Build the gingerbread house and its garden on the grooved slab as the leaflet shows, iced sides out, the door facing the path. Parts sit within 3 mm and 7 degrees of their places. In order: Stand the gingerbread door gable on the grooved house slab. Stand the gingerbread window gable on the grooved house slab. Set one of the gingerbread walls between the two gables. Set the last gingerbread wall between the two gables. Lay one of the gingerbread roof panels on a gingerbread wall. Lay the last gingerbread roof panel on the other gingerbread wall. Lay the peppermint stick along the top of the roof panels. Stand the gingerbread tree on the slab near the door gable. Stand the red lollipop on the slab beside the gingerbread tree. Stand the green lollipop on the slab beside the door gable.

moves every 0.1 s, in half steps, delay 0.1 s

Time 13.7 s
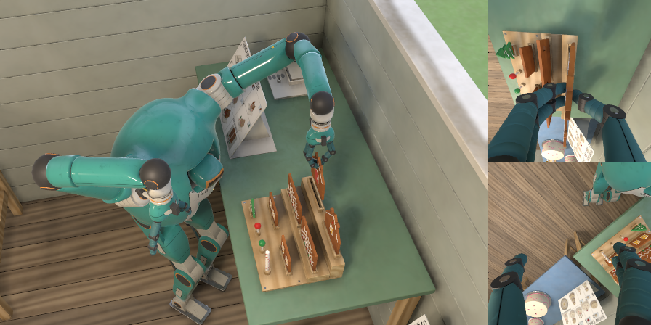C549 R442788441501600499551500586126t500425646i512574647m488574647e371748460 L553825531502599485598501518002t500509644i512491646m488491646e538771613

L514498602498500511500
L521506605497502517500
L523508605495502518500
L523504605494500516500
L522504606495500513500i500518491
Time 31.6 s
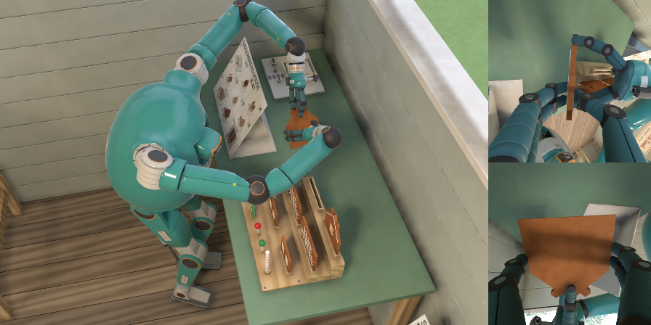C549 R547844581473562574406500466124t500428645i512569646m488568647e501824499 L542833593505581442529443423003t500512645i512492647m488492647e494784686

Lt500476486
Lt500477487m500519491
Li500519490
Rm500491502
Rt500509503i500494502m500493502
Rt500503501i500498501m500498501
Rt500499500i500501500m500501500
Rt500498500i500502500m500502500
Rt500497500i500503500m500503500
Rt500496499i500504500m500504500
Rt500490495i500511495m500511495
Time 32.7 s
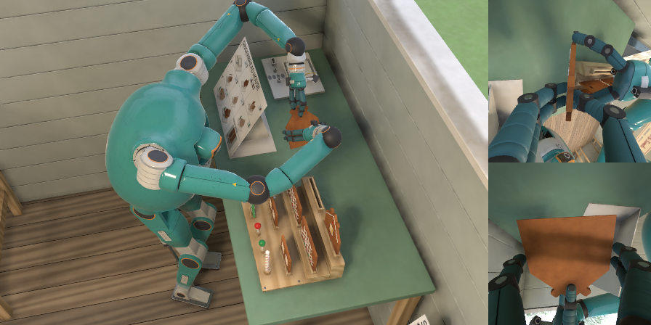C549 R547844581473562574406500466126t500423644i512573646m488573646e501824499 L542833593505582442529443423002t500511645i512492646m488492646e494784686

Rt500492496i500510495
Rt500495497
hold
hold
hold
hold
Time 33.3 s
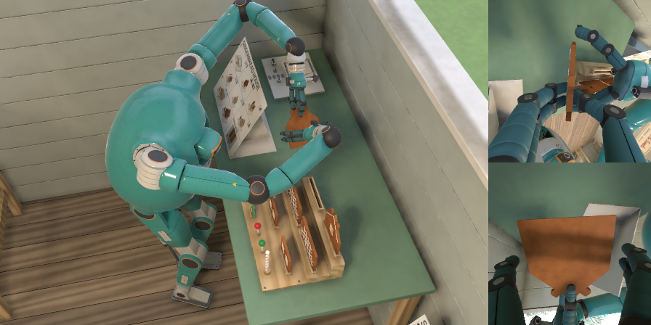C549 R547844581473562574406500466126t500416640i512583641m488582641e501824499 L542833593505582442529443423002t500511645i512492646m488492646e494784686

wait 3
R501498497
R504490488
R510480476
R513474469
R510472464
R499466452497504502500
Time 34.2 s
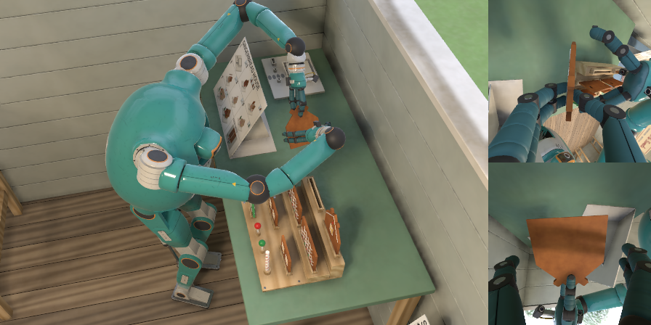C549 R549838574473562574406500466126t500416640i512583641m488583641e501821497 L542833593505582442529443423002t500511645i512492646m488492646e494784686

R485464440492510503500 L499500503
R463466428488518503500 L500500522501494502500
R441470424483524507500e464506401 L499502544502486506500
R428472423481526508500 L499502569504476509500
R428474426482528510500 L498504586506470513500
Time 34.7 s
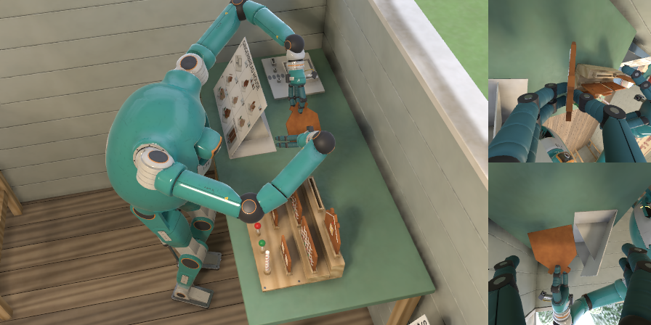C549 R538829555484570570401493484126t500416640i512583641m488582641e493820473 L542834602508583444539446425002t500511645i512492646m488492646e488784691

R428474426481528511500 L499504598507468514500
R429474425480526509500 L501504601509468516500
R429474425481526508500 L501504601509466516500
R429474425482528510500 L498506600509466513500
R429472425481528511500 L500504602509466513500
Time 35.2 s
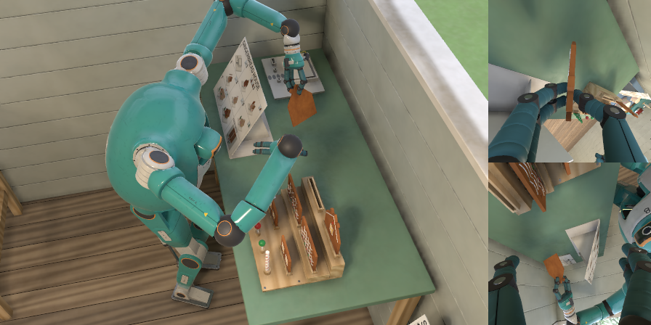C549 R519822534496580560402485514126t500416640i512583641m488583641e477812451 L542835629512588454567459439002t500511645i512492646m488492646e473784698

R429472425481526511500 L500504602509466516500
R432474425481526508500 L501506601509468516500
R432474425481528508500 L501506601509468513500
R430474427480528509500 L501504601509466513500
R430474427480526509500 L501504601509466516500
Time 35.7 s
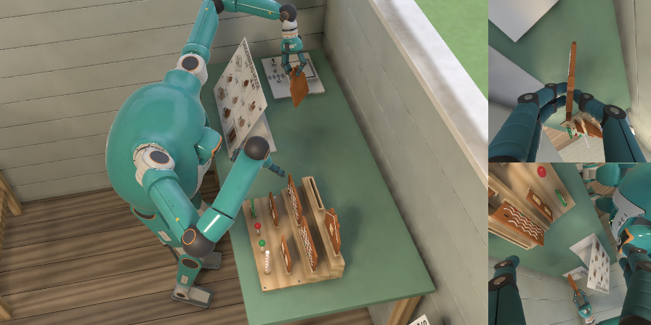C549 R499815514504590544411483542126t500416640i512583641m488583641e455799438 L543836658513593465588473461002t500511645i512492646m488492646e464785702

R432474425482526510500 L501504601509466516500
R432474425482528510500 L501506601509466513500
R432472425480528509500 L500504602509466513500
R432472425480528509500 L500504602509466516500
R432474425481528508500 L501506601509466516500
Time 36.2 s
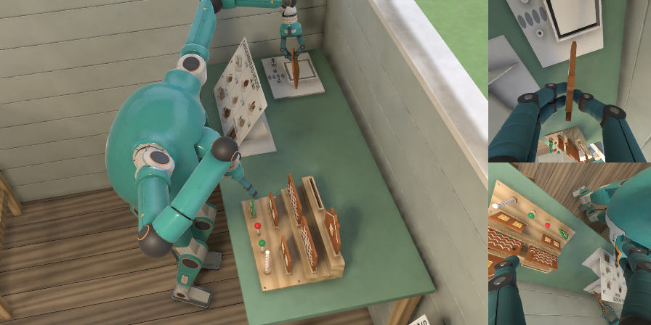C549 R480808493506596526427486567126t500416640i512583641m488583641e427787433 L543838686509597476599489491002t500511645i512492646m488492646e463785702

R432474425481528508500 L502508598509466513500
R430474427481526511500 L501508594509468513500
R432474425481526511500 L503512585509472513500
R436476428481526508500e405466546 L503528554506482508500
R440476434483526507500e423480540 L500540522
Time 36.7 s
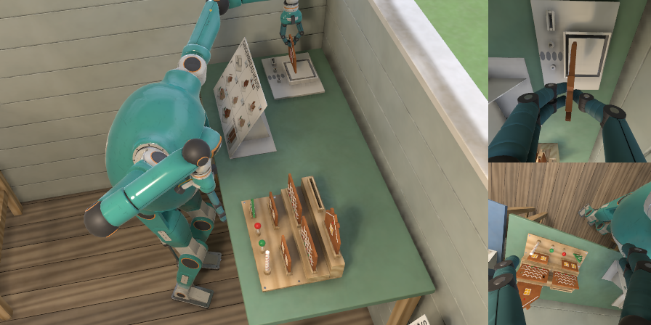C549 R461801472503600508448495585126t500416640i512583641m488583641e395773444 L543842709503599484599500517002t500511645i512492646m488492646e469786701

R451482446485520506500e447488532 L499528506
R463486460489514505500e464492522
R481492479492508503500
R495498493
hold
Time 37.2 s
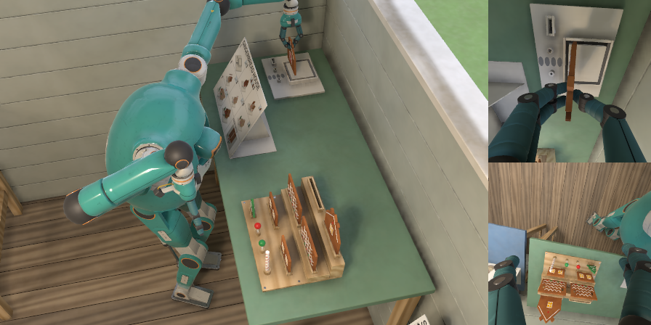C549 R453798463500600499458501591126t500416640i512583641m488583641e387771449 L543845710503599484599500517002t500511645i512492646m488492646e469787701

hold
hold
hold
L502498499
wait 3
L494504499499500503500
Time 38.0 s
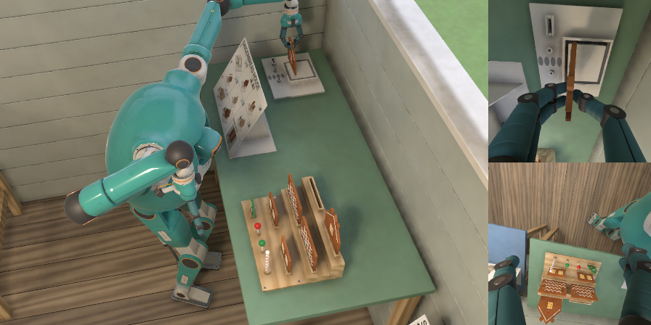C549 R453798463500600499458501591126t500416640i512583641m488583641e387771449 L544845710503599484599500517002t500511645i512492646m488492646e469787701

L491508497498500508500
L488510496500500510500
L489512498498500508500
L493516500
L497518499
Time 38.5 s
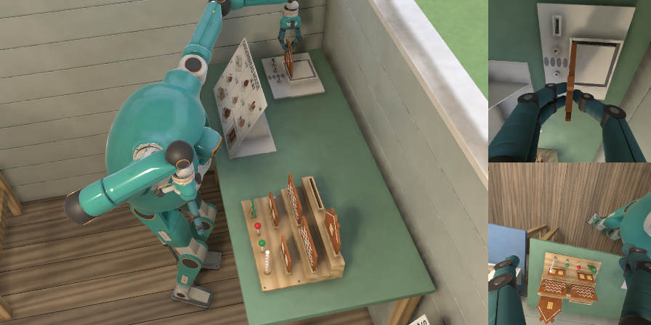C549 R453798463500600499458501591126t500416640i512583641m488583641e387771449 L541849710496598483598507517002t500511645i512492646m488492646e471788701

L500516500
L500514500
L500516500
L500520500
L500522500
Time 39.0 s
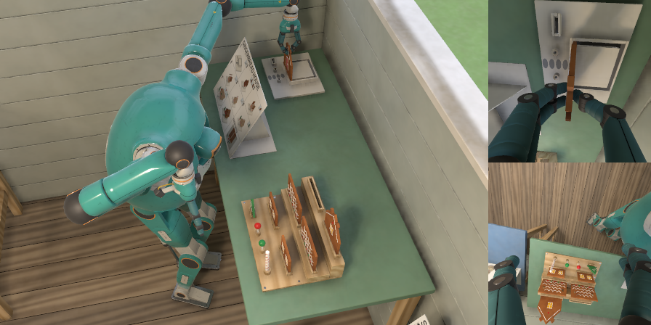C549 R453798463500600499458501591126t500416640i512583641m488583641e387771449 L541853709496598483598507517002t500511645i512492646m488492646e471788701

L500520500
hold
L500502500
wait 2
L500500500t500488495i500510496m500510496
Lt500501500i500501500m500501500
